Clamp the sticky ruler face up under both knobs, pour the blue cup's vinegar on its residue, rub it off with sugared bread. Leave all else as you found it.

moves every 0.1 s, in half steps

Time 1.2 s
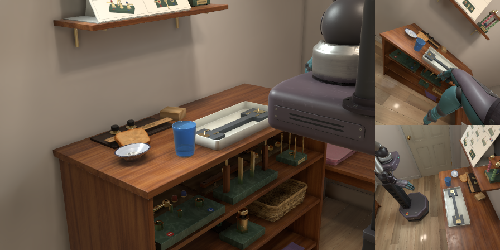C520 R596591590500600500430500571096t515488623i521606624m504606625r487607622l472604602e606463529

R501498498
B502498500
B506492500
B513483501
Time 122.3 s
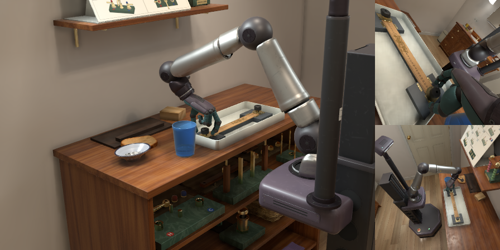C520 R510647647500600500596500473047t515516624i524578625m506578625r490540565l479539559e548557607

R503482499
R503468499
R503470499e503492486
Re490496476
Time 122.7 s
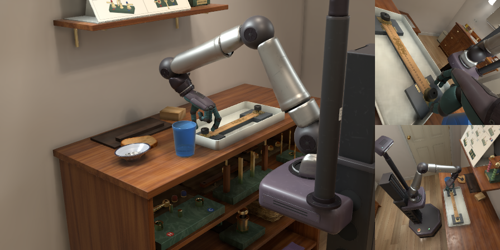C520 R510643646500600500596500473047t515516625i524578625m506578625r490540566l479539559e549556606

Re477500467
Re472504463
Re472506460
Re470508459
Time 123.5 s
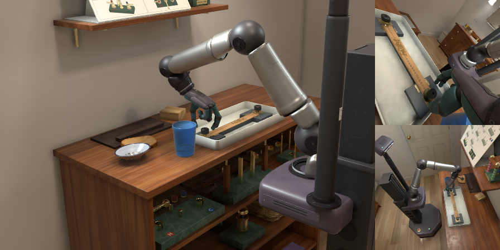C520 R510642647500600500596500474049t515515625i524579625m506579625r490540566l479539559e540557592

R498444487517446493500t501475498m500525500
R495446484524432493500i500513499m500516500
R496456482528424495500i500506499
R496462482530422498500
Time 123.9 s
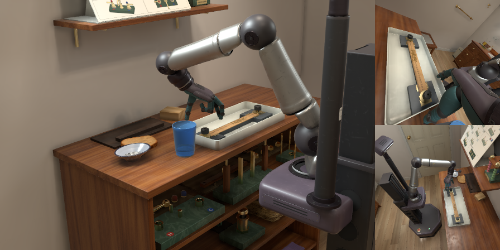C520 R509633645502599512600497507096t515489623i524603625m506605625r490540566l479539559e548551583

R498470483529420504500
R498476483528420508500
R500480484527420512500
R501484485526420516500
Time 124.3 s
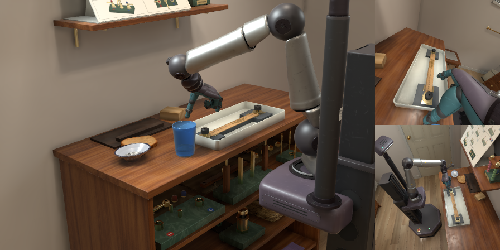C520 R508628642487595529582494557096t515488623i524604625m506606626r490540566l479539559e566544577

R503488486524420519500
R502490488520420522500
R501492489515420526500
R501494489510420528500
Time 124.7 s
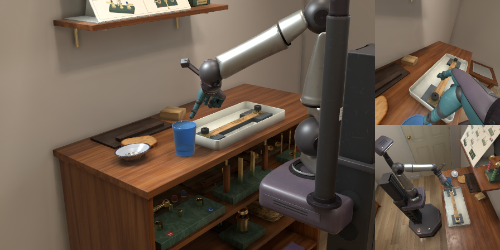C520 R506626640460588527545493589096t515488623i524604625m506606626r490540566l479539559e591541578

R502498492507420529500
R501500494505422530500e611522505
R501502494501430528500e586520510
R502502496498454517500
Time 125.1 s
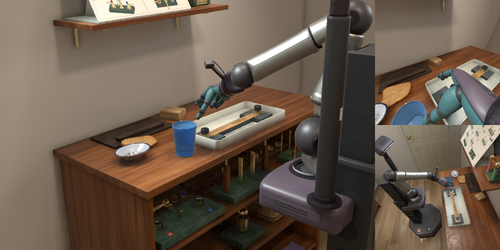C520 R505625638437578505500494600096t515488623i524604625m506606626r490540566l479539559e611544580

R503502499498478508500
hold
hold
hold
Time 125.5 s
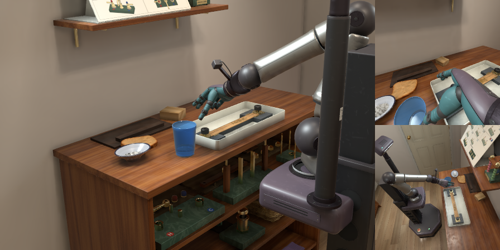C520 R505625637435576498490494599096t515488623i524604625m506606626r490540566l479539559e613545581

hold
hold
hold
R499498502
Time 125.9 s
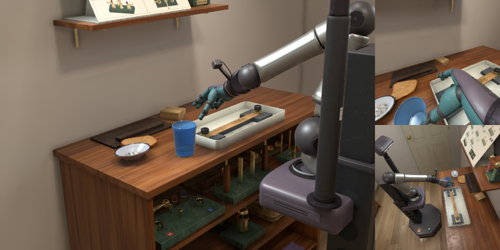C520 R505625637435576498491494599096t515488623i524604625m506606626r490540566l479539559e613545580

hold
hold
hold
hold
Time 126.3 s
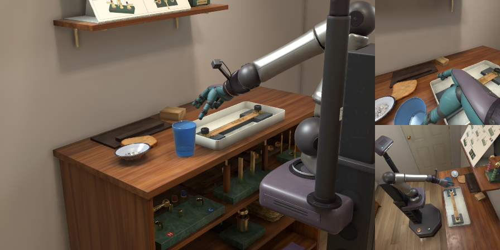C520 R505625637435576498491494599096t515488623i524604625m506606626r490540566l479539559e613545580

hold
hold
hold
hold
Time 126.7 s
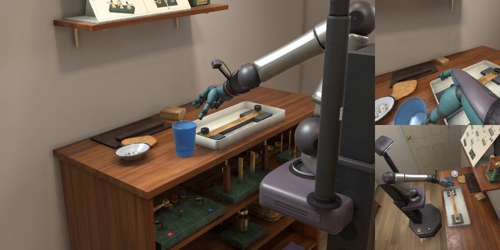C520 R505625637435576498491494599096t515488623i524604625m506606626r490540566l479539559e613545580

hold
hold
hold
hold
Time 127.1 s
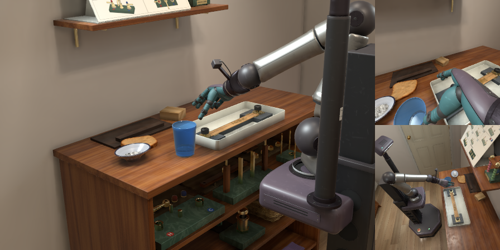C520 R505625637435576498491494599096t515488623i524604625m506606626r490540566l479539559e613545580

hold
hold
hold
hold
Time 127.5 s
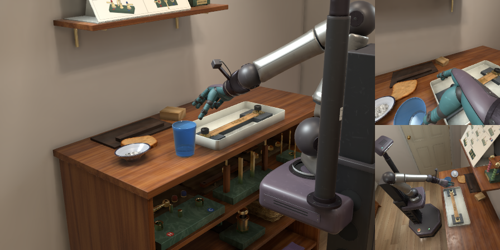C520 R505625637435576498491494599096t515488623i524604625m506606626r490540566l479539559e613545580

hold
hold
hold
hold
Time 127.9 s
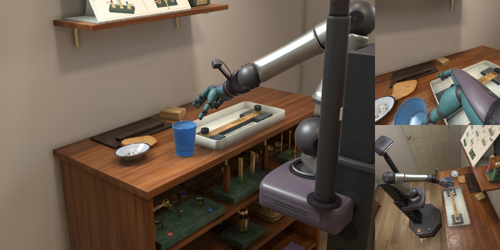C520 R505625637435576498491494599096t515488623i524604625m506606626r490540566l479539559e613545580

hold
hold
hold
hold
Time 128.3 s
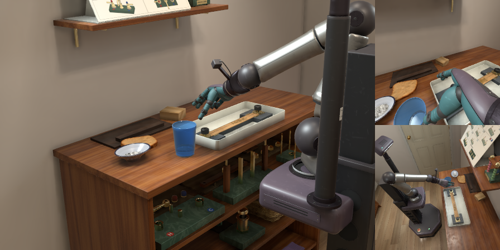C520 R505625637435576498491494599096t515488623i524604625m506606626r490540566l479539559e613545580

hold
hold
hold
hold
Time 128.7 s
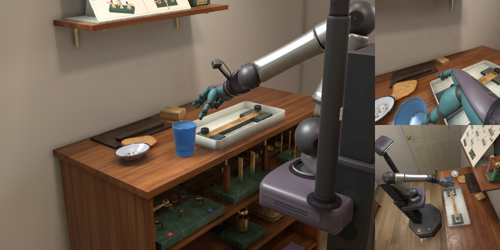C520 R505625637435576498491494599096t515488623i524604625m506606626r490540566l479539559e613545580

hold
hold
hold
hold
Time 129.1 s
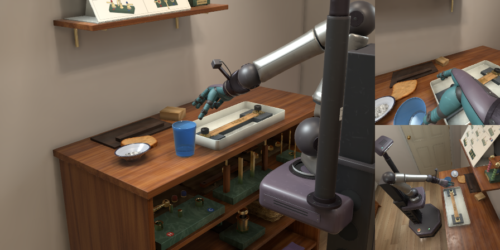C520 R505625637435576498491494599096t515488623i524604625m506606626r490540566l479539559e613545580

hold
hold
hold
hold
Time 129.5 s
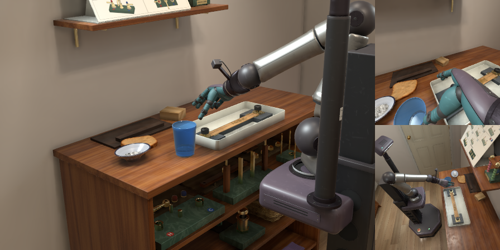C520 R505625637435576498491494599096t515488623i524604625m506606626r490540566l479539559e613545580

hold
hold
hold
hold
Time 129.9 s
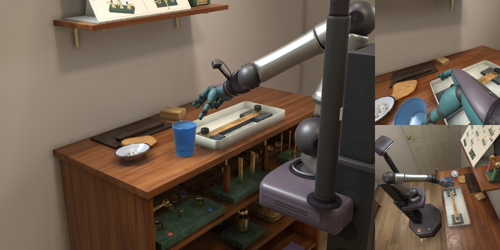C520 R505625637435576498491494599096t515488623i524604625m506606626r490540566l479539559e613545580

hold
hold
hold
hold
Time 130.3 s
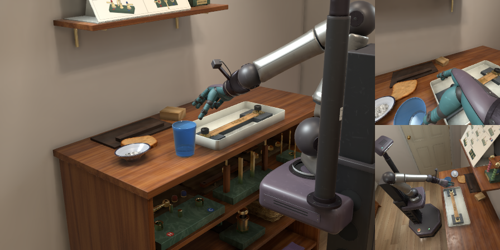C520 R505625637435576498491494599096t515488623i524604625m506606626r490540566l479539559e613545580

R491504509495484504500
R482506517493468510500e467492503
R478508524491458513500
R481510519491456513500
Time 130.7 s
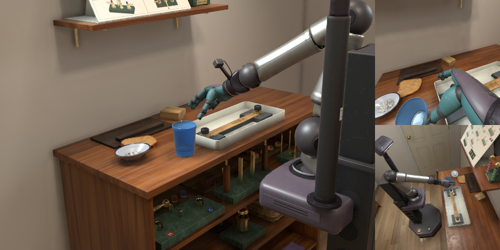C520 R502626639433572486476497597096t515488623i524604625m506606626r490540566l479539559e608544581

R488514510491456513500
R495514502488456514500
R501514494490454515500
R508516486490454515500
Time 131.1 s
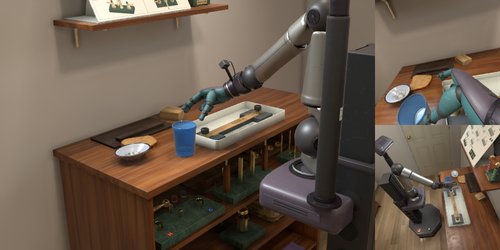C520 R500629639434566463451500587096t515488623i524604625m506606626r490540566l479539559e586541578

R512518477490454515500
R516518474488458514500
R513512480490470510500
R508504489494484506500
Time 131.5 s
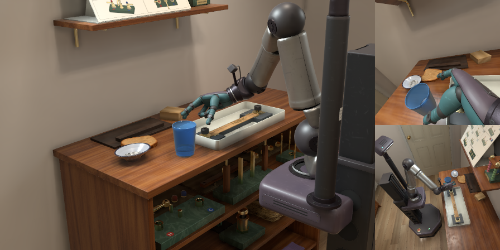C520 R503632635441558444431500572096t515488623i524604625m506606626r490540566l479539559e563545581

hold
hold
hold
hold
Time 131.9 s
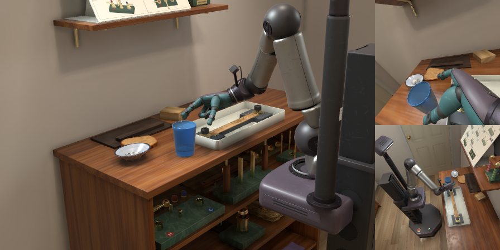C520 R503632634442557442429500570096t515488623i524604625m506606626r490540566l479539559e562546582

hold
hold
hold
R501500498
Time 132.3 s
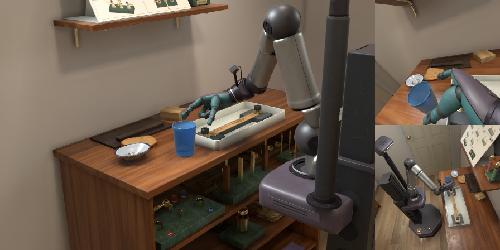C520 R503632634442557442429500570096t515488623i524604625m506606626r490540566l479539559e562546582

hold
hold
R503498499
hold
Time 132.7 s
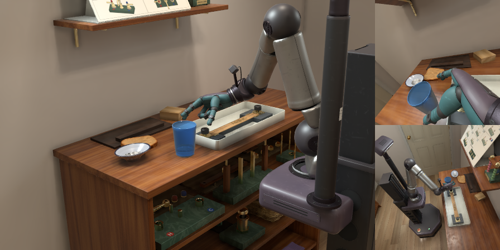C520 R503632634442557442429500570096t515488623i524604625m506606626r490540566l479539559e562546582

hold
hold
hold
hold
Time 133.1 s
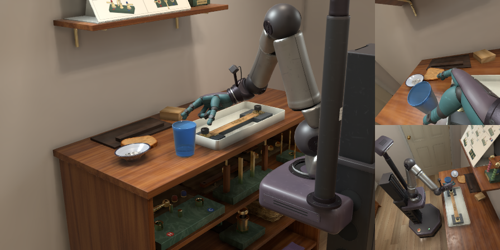C520 R503632634442557442429500571096t515488623i524604625m506606626r490540566l479539559e562545582

hold
hold
hold
hold
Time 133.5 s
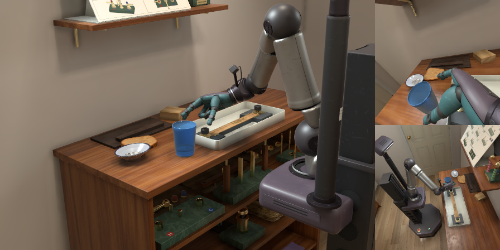C520 R503632634442557442429500571096t515488623i524604625m506606626r490540566l479539559e562545582

hold
hold
hold
hold
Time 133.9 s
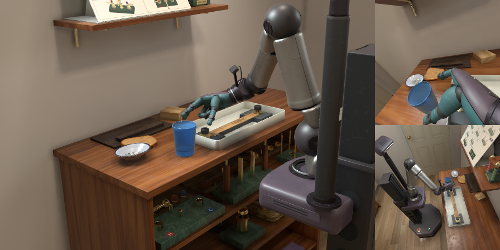C520 R503632634442557442429500571096t515488623i524604625m506606626r490540566l479539559e562545582

hold
hold
hold
hold
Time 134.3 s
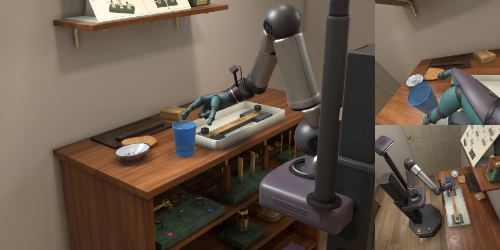C520 R503632634442557442429500571096t515488623i524604625m506606626r490540566l479539559e562545582

hold
hold
hold
hold
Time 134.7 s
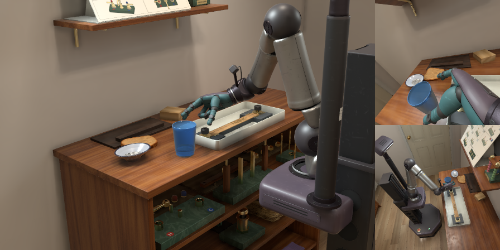C520 R503632634442557442429500571096t515488623i524604625m506606626r490540566l479539559e562545582

R494508490t500507502i500495501m500495500
R485518481i500495501
R474530468i500496500
R467536460i500502499m500496500
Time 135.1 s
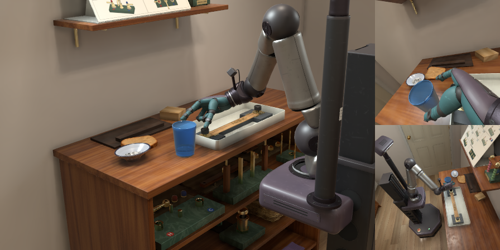C520 R501635631442557442429500570090t516494625i523596627m506601625r490540566l479539559e560546582

R465540456i500504498
R466540457
R471532464t499502500i500507498
R480524473t500507501i500505499m500498500r500500499l500500499
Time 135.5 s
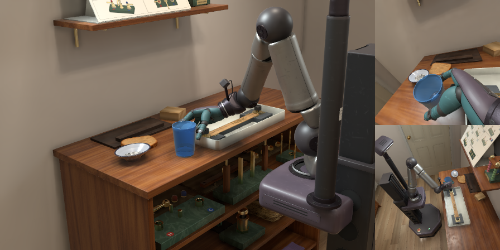C520 R495641625442557442429500570087t516495625i523595627m506599625r490540566l479539559e556548581

R490512485t500512502i500501500m500495500r500500497l501500497
Rt500512501i500498500m500494500
Rt500509501m500495500r500500497
Rt500506500i500497500m500497500r500500497l500500498
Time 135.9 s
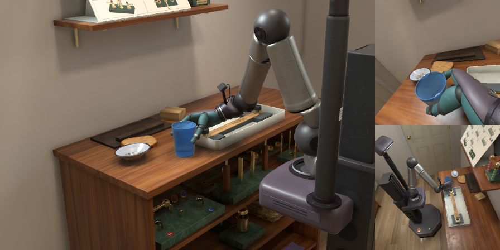C520 R493643622442557442429500571074t515506626i523597627m506594625r490540563l479539557e555548580

Rt500505499i500496500m500497500l500500498
Rm500497500r500500497l500500498
Rt500504499i500496500m500497500r500500497l500501498
Rt501507500i500496500m500495500l500501498
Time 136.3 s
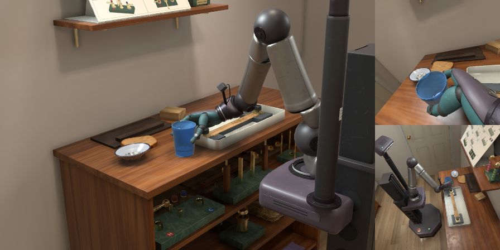C520 R493643622442557442429500571069t515509625i523593627m506591625r490540559l479540554e555548580

Rt501508499i501495499m500494499r500501498l500501498
Rl500501498
Rt501509499m500494499
Rt501512499i500495500m500492499r499501499l500501499
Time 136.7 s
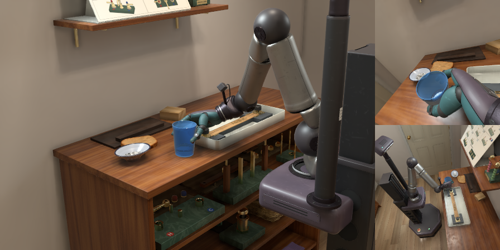C520 R493643622442557442429500571066t515509625i524590626m506589625r491541557l478541552e554548580

Rm500491499
Rt501513499i500494500r499501499
hold
R503496499
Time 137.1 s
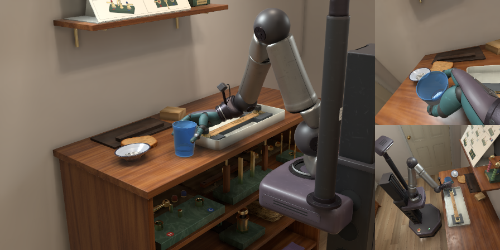C520 R493643622442557442429500571065t515509625i523589625m506589625r490541557l478542551e554548580

R503480499i500496500r500502499
R505460503
R516438517506500497500
R531428535513500493500
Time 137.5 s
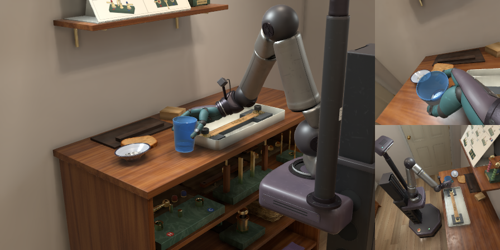C520 R493638623443558442429500570065t515509625i524589625m506589625r490543556l478542551e562545579

R552430560522500489500
R569440578528500486500
R581454591530500482500
R584466597532500479500
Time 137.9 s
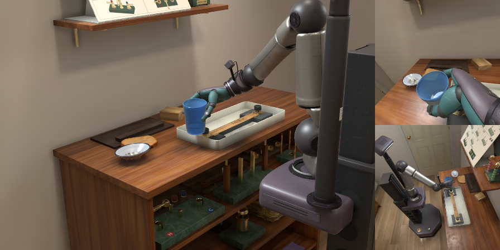C520 R502628633447568450429496570065t515509625i524589625m506589625r490543556l478542551e580542578

R586476598531500476500
R584484597531500476500e482502504
R584492597529500475500
R582498596529500472500
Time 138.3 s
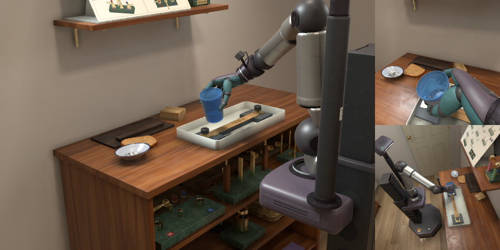C520 R519625654459585466428493569065t516509625i524589625m506589625r490543556l478542551e578542579

R582502596527500471500
R582508596527500471500
R582516596525498470500
R579526594523498469500
